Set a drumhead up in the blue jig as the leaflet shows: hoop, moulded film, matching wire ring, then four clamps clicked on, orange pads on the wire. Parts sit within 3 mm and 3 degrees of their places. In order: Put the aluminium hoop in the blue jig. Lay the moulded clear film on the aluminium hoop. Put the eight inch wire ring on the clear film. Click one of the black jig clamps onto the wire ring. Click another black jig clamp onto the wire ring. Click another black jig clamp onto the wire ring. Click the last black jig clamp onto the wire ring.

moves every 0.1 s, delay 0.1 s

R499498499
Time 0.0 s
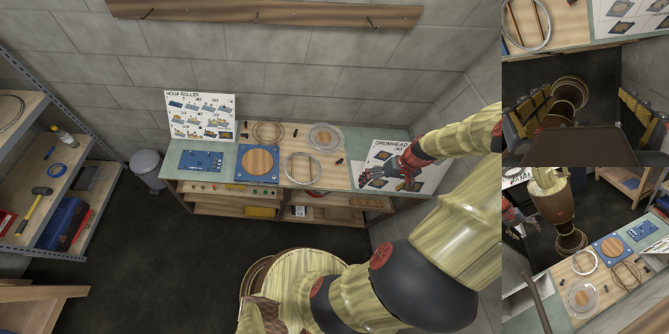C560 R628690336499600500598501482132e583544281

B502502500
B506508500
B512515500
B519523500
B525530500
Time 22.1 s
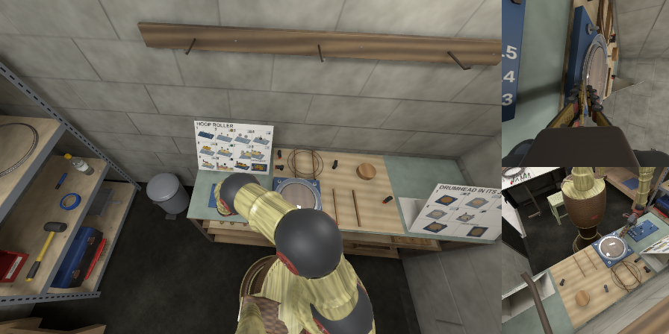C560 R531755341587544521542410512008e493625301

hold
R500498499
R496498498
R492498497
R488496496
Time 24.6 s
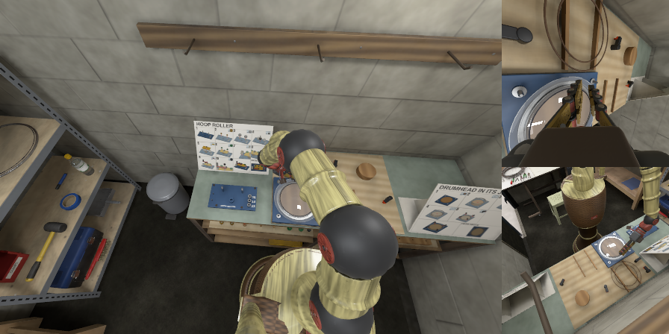C560 R566742376566575502575434504013e530602318

R539499534501506511500
R539499535502506511500
R539499534501505510500
R540500533501504509500
R538503531502503508500
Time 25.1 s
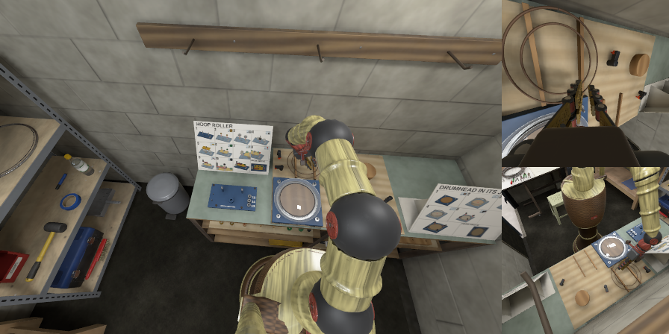C560 R586743395550587496587450495013e549604326

R536508527502503507500
R528512518
R519513509
R509509502501500500500
R503503499
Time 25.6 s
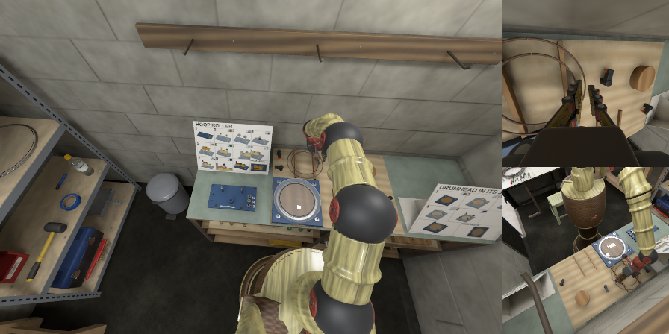C560 R601749405542591495590458491013e560613332

hold
R500499499
hold
hold
hold
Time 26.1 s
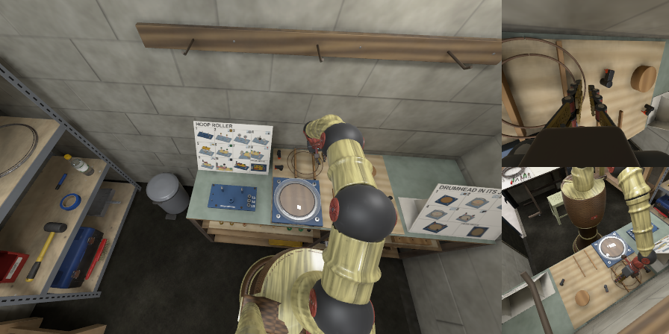C560 R601750405542591495590458491013e561614333

hold
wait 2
R504507497
R508515496
R509517496
R507511498
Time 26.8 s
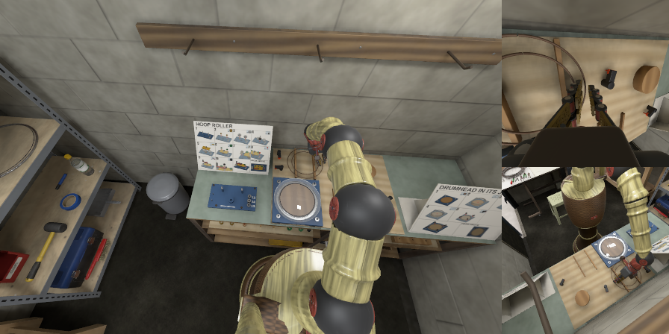C560 R603754405542591495590458491013e562617333

R503505498
R501501498
hold
hold
R500498499501500501487
